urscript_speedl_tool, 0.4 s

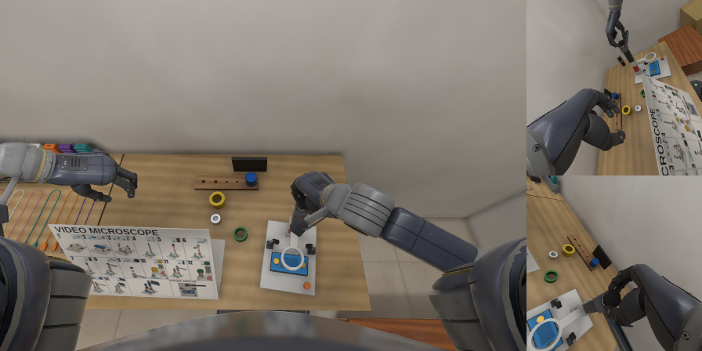R 104 556 236, 0 100 1, -40 -1 92, 28, tips 13 25 124, 24 67 125, 7 69 125, -10 43 56, -22 42 50. L -330 483 225, 0 100 0, -93 0 -36, 34, tips 15 -22 124, 24 -71 126, 6 -71 125, -10 -40 66, -21 -39 60. Base. Head 0 60. Camera 854, 0 87 49, 100 0 0

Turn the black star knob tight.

speedl(in_tool([-0.001, -0.003, -0.001, 0.00, 0.00, 0.00]), a=5) # right
rq_move(222) # right
set_thumb([0.000, 0.000, 0.000]) # right
set_index([0.000, 0.000, 0.000]) # right
set_middle([0.000, 0.000, 0.000]) # right
set_ring([0.000, 0.000, 0.000]) # right
set_little([0.000, 0.000, 0.000]) # right
speedl(in_tool([0.001, 0.000, 0.000, 0.00, 0.00, 0.00]), a=5) # left
rq_move(166) # left
set_thumb([0.000, 0.000, 0.000]) # left
set_index([0.000, 0.000, 0.000]) # left
set_middle([0.000, 0.000, 0.000]) # left
set_ring([0.000, 0.000, 0.000]) # left
set_little([0.000, 0.000, 0.000]) # left
set_base([0.000, 0.000, 0.000])
set_head([0.00, 0.00])
